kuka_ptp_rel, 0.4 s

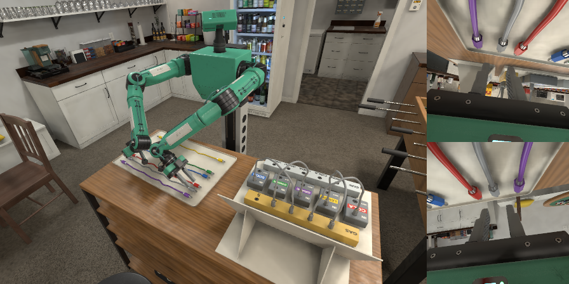R joints 91 8 -127 65 78 -101 -33, 689 -224 57, -1 -79 -61, 100 -1 0, 28. L joints 93 8 -129 66 81 -100 -33, 688 227 62, 0 79 -61, -100 -1 0, 28. Torso joints 699. Base. Camera 1193 742 775, -66 -48 -57, -56 83 -5

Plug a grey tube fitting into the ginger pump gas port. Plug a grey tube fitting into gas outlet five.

R: PTP_REL {A1 -2.74, A2 -0.82, A3 -0.44, A4 -2.02, A5 -1.71, A6 1.53, A7 0.53}
R: GRIP(24.3)
L: PTP_REL {A1 -3.07, A2 -0.93, A3 -0.05, A4 -2.85, A5 -1.30, A6 1.41, A7 0.15}
L: GRIP(24.3)
